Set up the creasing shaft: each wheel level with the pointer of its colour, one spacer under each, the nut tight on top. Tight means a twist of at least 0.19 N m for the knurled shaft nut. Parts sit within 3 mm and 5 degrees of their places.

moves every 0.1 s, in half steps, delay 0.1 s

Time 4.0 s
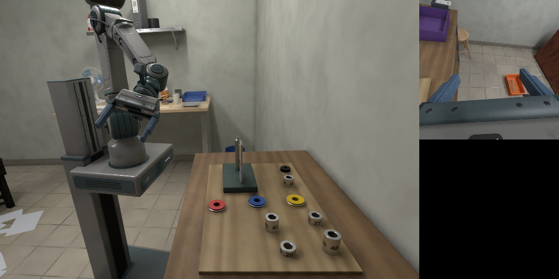C519 R444549390473550418406470512110e408470490

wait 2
Re487498487
Re480498477
Re480498477
Re484500480
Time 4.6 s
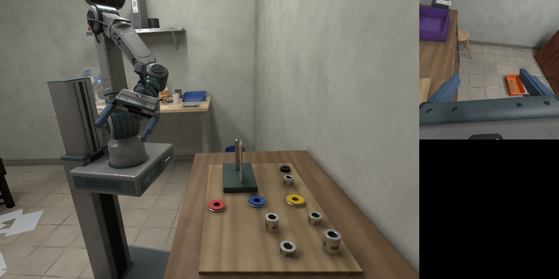C519 R444549390473550418406470512110e405470487

Re484500480
Re484500480
Re484500480
Re484500480
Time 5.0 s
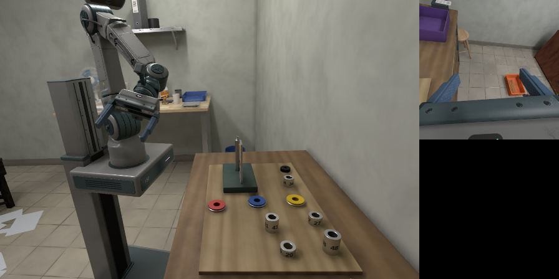C519 R444549390473550418406469512110e402470483

Re484500480
Re484500478
Re484500478
Re484502478
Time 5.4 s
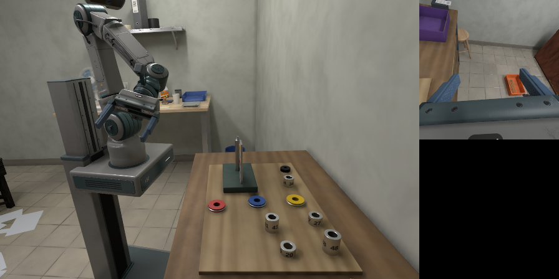C519 R444549390473550418406469512110e399470479

Re484502478
Re483502476
Re483504474
Re482504471
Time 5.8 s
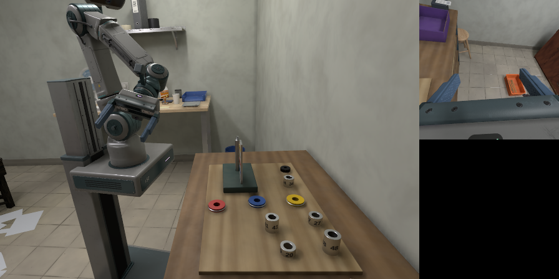C519 R444549390473550418406470512110e394470472

Re482506469
Re480506469
Re481508465
Re480508463
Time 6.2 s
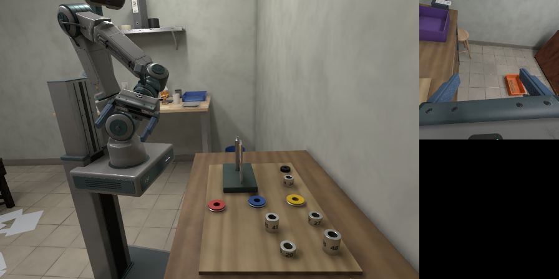C519 R444549390473550417406469512110e390472465

Re479512458
R500502500e477514454
R500502498500498498500e477514464
R502500498503494497500e476510480
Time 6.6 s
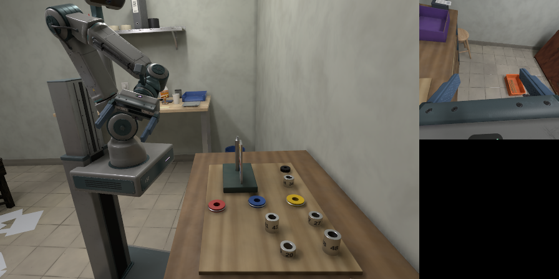C519 R444549390473550417406469512110e387474458

R506496499503488495500
R509496498504482493500
R511496496506478491500
R515494497508474490500e426542475
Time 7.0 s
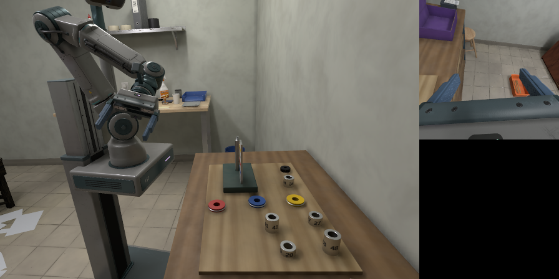C519 R445548390482552417404473503110e379477455

R517494498508472490500e422548472
R517494498508470490500e426552473
R517494498510470490500e426560465
R516494500510470490500e427572449
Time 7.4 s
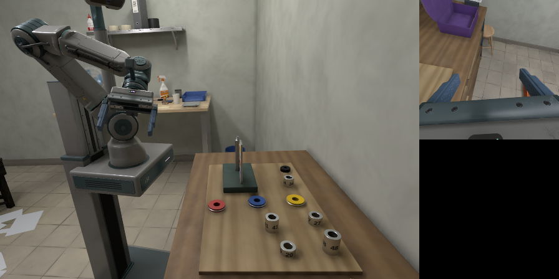C519 R448547389503558419404481482110e363487449

R515496499512470490500e436574449
R515496499512470492500e447568464
R516494502512470492500e457560474
R516494502512470492500e465550484
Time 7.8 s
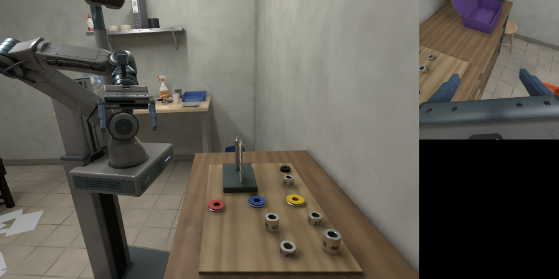C519 R452546389525564428409489459110e350502440

R514494501512472494500e472540488
R512496503511474496500
R510496502509480498500
R506498501507488497500
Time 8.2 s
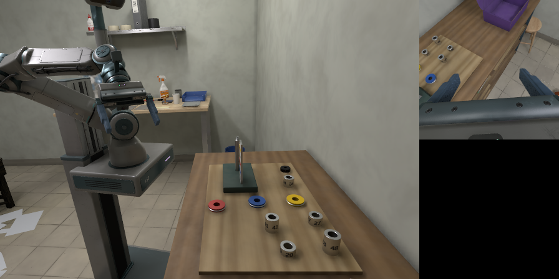C519 R455545390542569440420497441110e343511436

R504498501504494499500
hold
hold
hold
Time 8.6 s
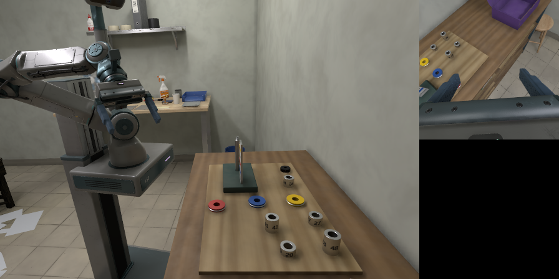C519 R456544390546570446423500436110e342514434

R500498500
R502492502498500500500
R507480506496502499500
R514468509493502496500
R521456515491502496500
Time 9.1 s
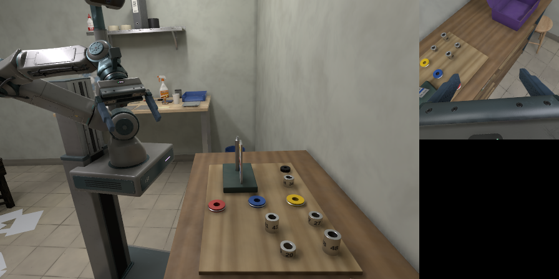C519 R456542390546569444423500436110e343513434

R524444522489504495500
R532434532489504493500
R542426542488502491500e531456517
R549420554486502491500e536452520
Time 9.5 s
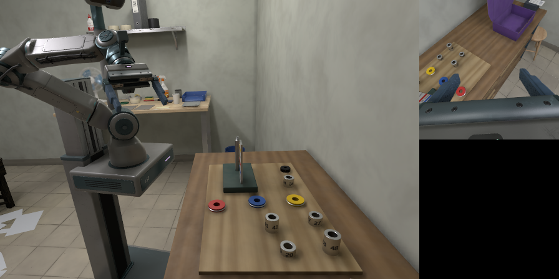C519 R462531395547563438421498438110e347505438

R555418566484500490500e543446528
R557422576481500492500e547442539
R550432577483504494500e548440550
R542448567484508497500e552440563
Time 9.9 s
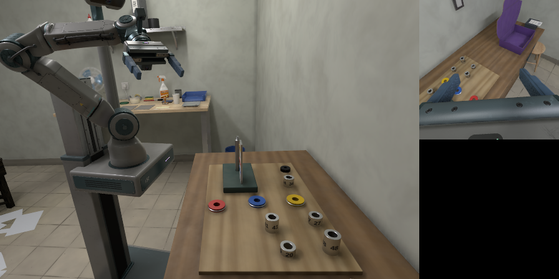C519 R473514409550552431421496439110e356494444

R535464553484514500500e554442571
R530480541482518506500e562444579
R535488535481518510500e572448582
R550494534483514513500e583452580
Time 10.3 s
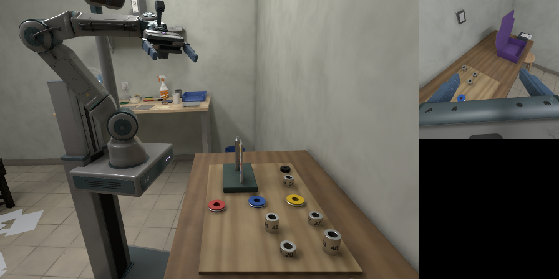C519 R481505421543543420415488448110e368481459

R566502533485508513500e591460571
R579512534487500513500e595468560
R588524530491496514500e598474547
R591536524495494515500e601480533
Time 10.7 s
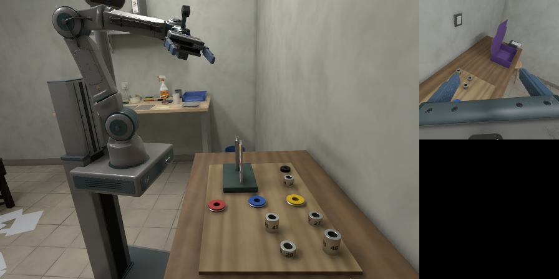C519 R494506428533537413414474456110e387472475

R592552519500494516500e603486517
R590566512504492517500e602492502
R585576505509492516500e599496487
R578582499513492513500
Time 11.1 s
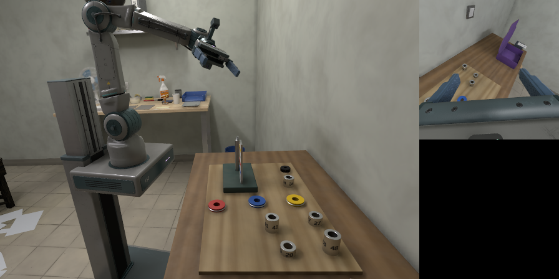C519 R514516433532540414420463453110e410469479

R573584496518494510500
R565582492521494509500e579512450
R557580490523494507500e569516440
R551576485528496504500e558520431
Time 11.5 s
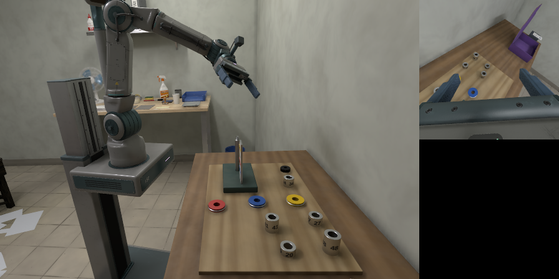C519 R529534432532553421426462445110e429470472

R546568486528498502500e548522431
R539556488527498500500e538522433
R532546487525498497500e527522432
R528538486526500495500e517522434
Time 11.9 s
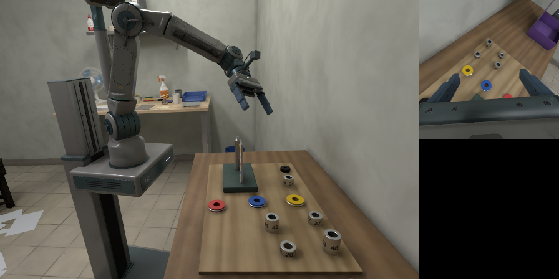C519 R539549429531568434427473437110e440475457

R524530485524502493500e512522439
R520522486522502493500e506522444
R516514485520502494500e501520449
R513510487516502493500e499518457
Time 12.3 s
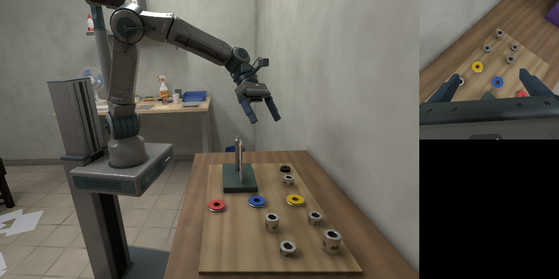C519 R545556426534578447426487434110e443480443

R513506489514502493500e498514465
R508502490512500494500e496512472
R504502493507500497500e497508479
R503502497504500499500
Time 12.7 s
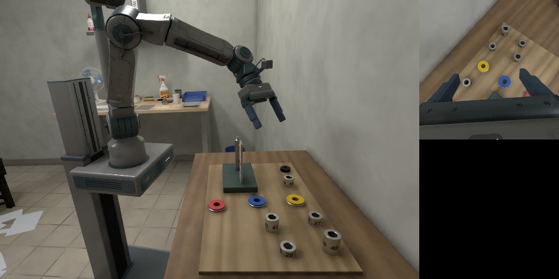C519 R547557424537581455425498434110e443483435

R502500498502500498500
hold
hold
hold
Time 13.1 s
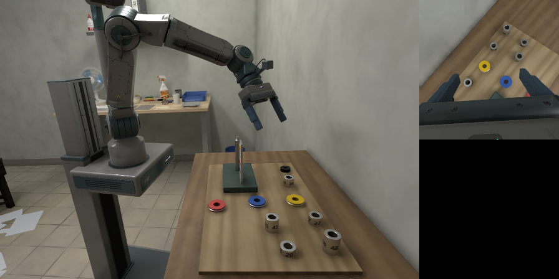C519 R548557423538582457425500434110e443483434

R505510505500500500497
R512524509500500500487
R523544515
R532560522500500500488
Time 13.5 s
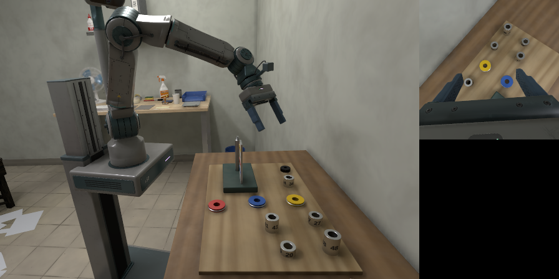C519 R549560424538582457425500434097e445484433

R539576527
R545584528500498500488e569548487
R546586531e570552489
R544584530500500500488e571554495
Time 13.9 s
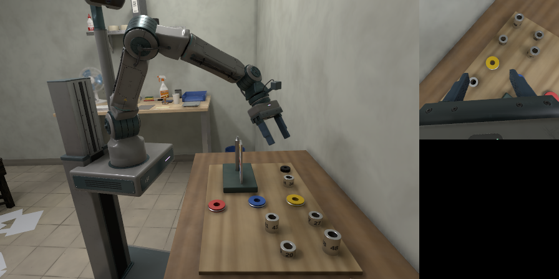C519 R557575429538582457425500434073e457492431

R544584530
R543586528500498500494
R536582522
R525572518
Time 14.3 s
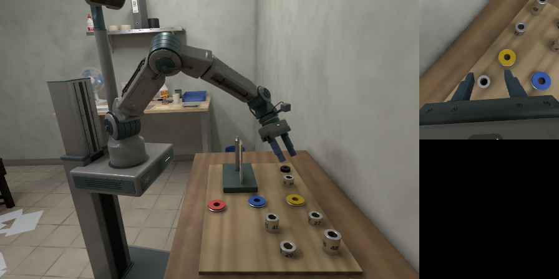C519 R567594436537582457425499434055e472504431

R512554511
R505534503
R500516500
hold
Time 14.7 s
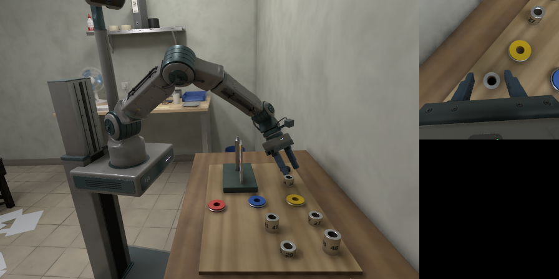C519 R570606438538582457426500433055e480512432

hold
hold
R497508497
R495520497
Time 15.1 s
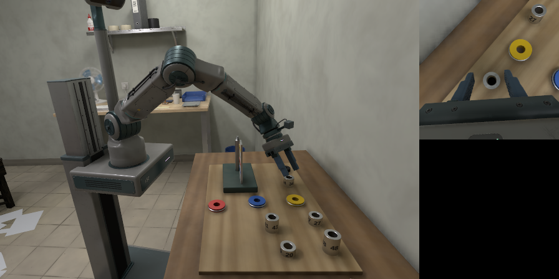C519 R570607438538582457426500433055e480512432

R495534497e508520490
R498542500
R500538500
R500524500
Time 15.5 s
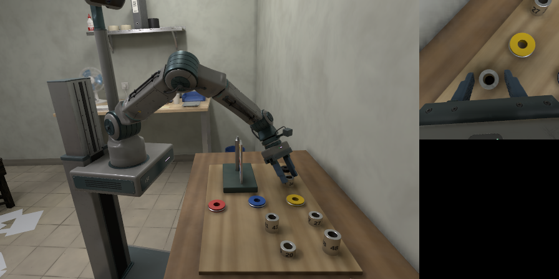C519 R569614438538582457426500433055e481515430

R500510500
hold
hold
R500500500500500500460
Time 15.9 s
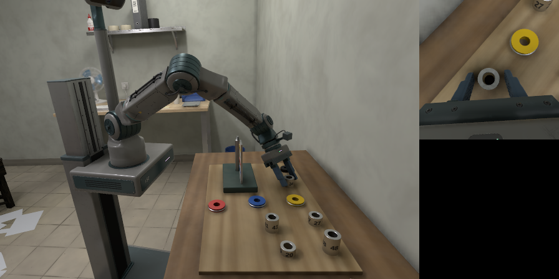C519 R569617438538582457425500433055e483517430

R500500500500500500460
R500500500500500500460
R500500500500500500490
R500500500500500500490
R500500500500500500490
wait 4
R500486500
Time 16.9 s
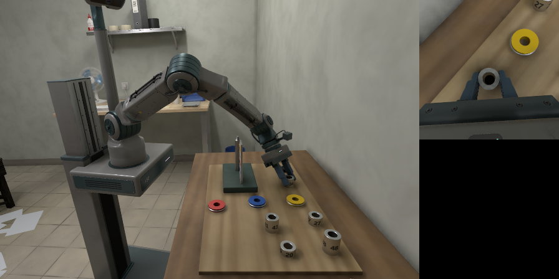C519 R569617438538582457425500433034e483517430

R498468502
R493440503
R486418507
R475404513
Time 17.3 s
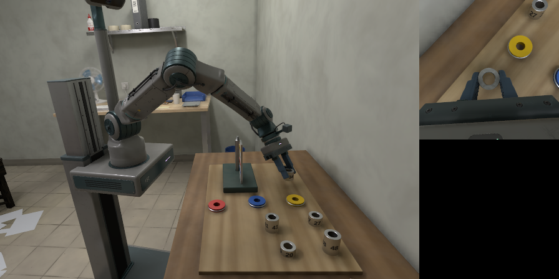C519 R568607438538582457426500433034e480513431

R463400520500498500500e445434508
R450404524e438434511
R441412528e434434520
R431424536e430434527
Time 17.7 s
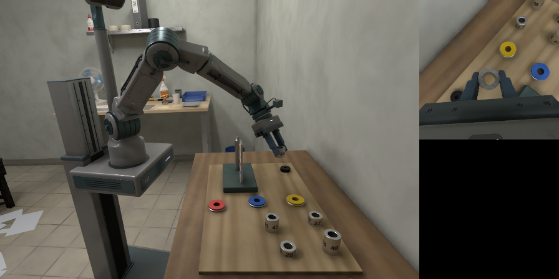C519 R559587443539582458426500432034e468499433

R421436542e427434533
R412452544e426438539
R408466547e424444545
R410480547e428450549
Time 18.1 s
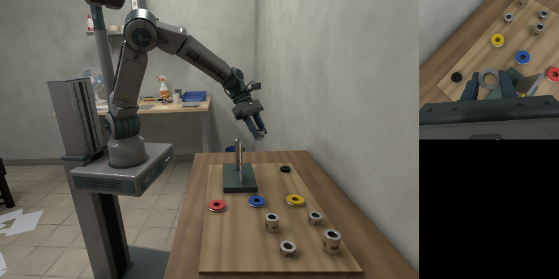C519 R542574451539582458426500432034e453485440

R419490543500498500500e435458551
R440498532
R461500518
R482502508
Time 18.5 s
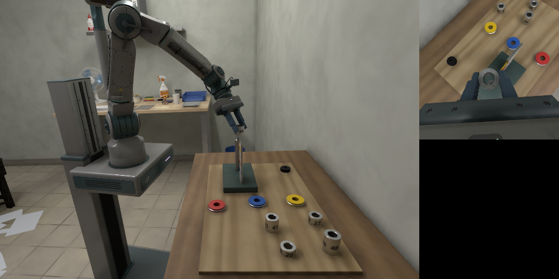C519 R527572460539582458427500432034e439475451

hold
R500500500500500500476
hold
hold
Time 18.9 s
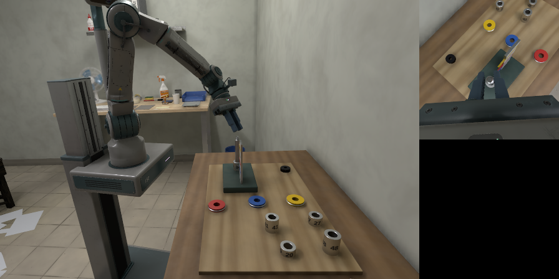C519 R525572460539582458427500432001e437474453

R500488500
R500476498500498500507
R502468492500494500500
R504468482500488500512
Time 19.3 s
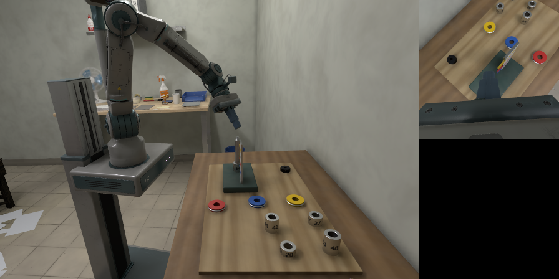C519 R525569460540582458428500431004e435474454

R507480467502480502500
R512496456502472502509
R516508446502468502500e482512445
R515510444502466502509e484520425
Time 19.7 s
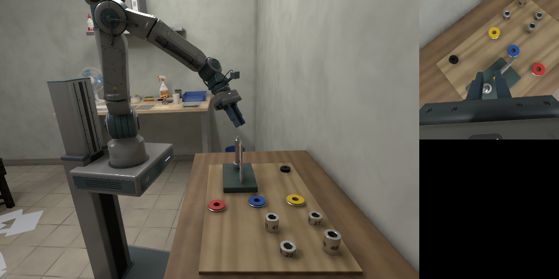C519 R527566452545583466440500420021e428472454

R515508444502464502500
R515508444502464502509
R515508444502464502500
R513510443502464502510
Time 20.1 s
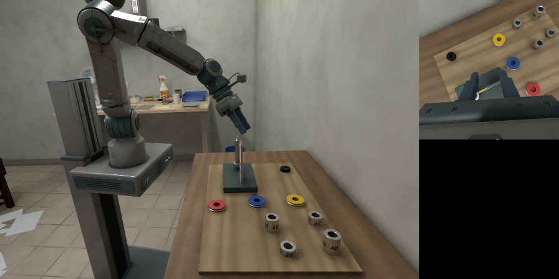C519 R531568440550584480463500407039e425478436

R510508445502464502500
R512510445500464502509
R512514445500464502500
R512522445499464504508
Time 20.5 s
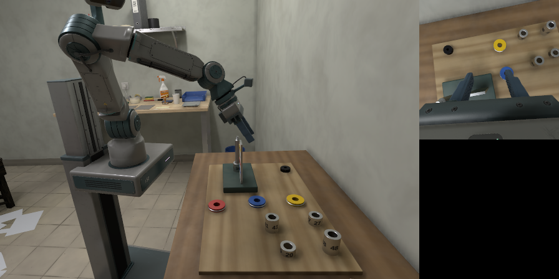C519 R534570427553585496493500400058e421495410

R512536447499464504500
R511554451500466502505
R507576459500468502500
R505592466500474502500
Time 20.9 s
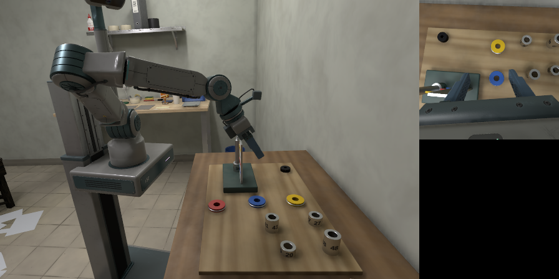C519 R536579417551586508515500401071e421509398

R505600479500480502500
R503600488500486502500e517566469
R501594496500492500500
R500584500498494500503
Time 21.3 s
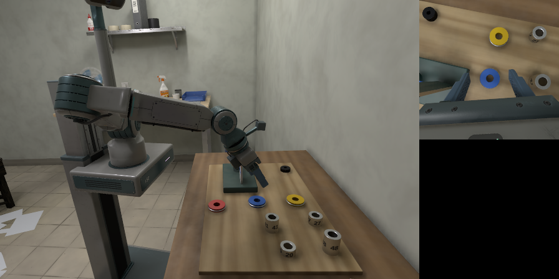C519 R537600413548587515529500404071e425525389

R498562502
R498538502500498500500
R500516500
R500504498
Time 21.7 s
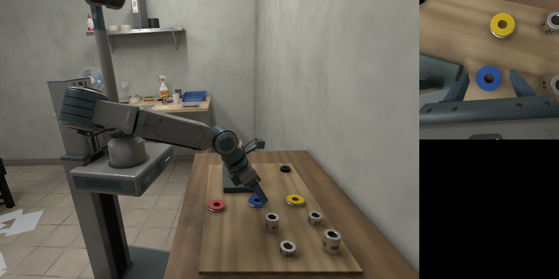C519 R536612413547587516532500405074e427532386

hold
hold
hold
hold
R500512502
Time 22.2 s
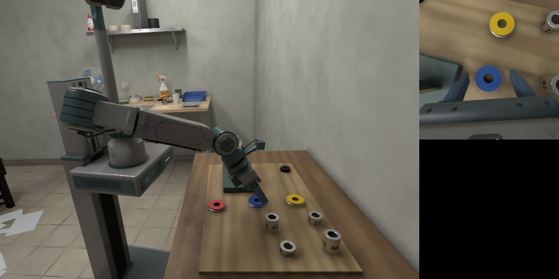C519 R536612413548587516531500405074e427532386

R499524504
R501528504
R502524502
hold
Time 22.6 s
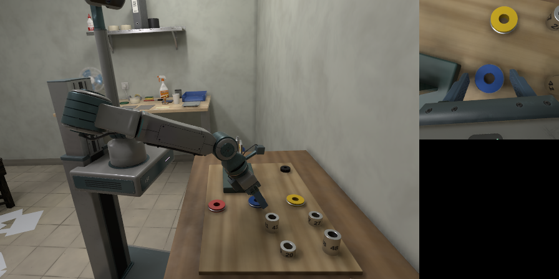C519 R537617414548587516531500405074e429533386

R500504500
hold
R498500500500500500460
R500500500500500500460
R500500500500500500460
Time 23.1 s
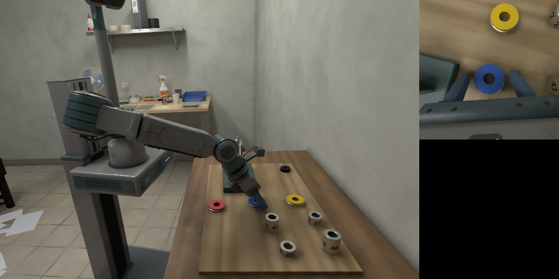C519 R536618414548587516531500405072e429534386

R500500500500500500490
R500500500500500500490
R500500500500500500490
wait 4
R500486500
R500468500
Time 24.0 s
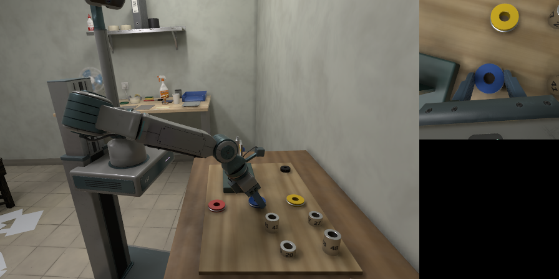C519 R536618414548587516531500405053e429534386

R500440502e486474507
R500416502e482470508
R500400500e479462512
R500392502500502500500e482456516
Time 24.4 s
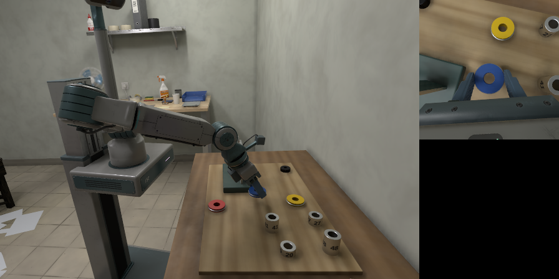C519 R536606414548587516531500405053e426529387

R498390510500506500500e483448523
R496392520500512500500
R494402536500520500500
R492416547500528500500
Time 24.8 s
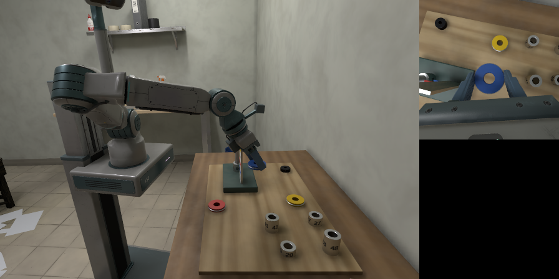C519 R536583416548587513527500404053e422518392

R489438557500534500500
R487458559500538500500
R489474559500538500500
R489484559500538500500
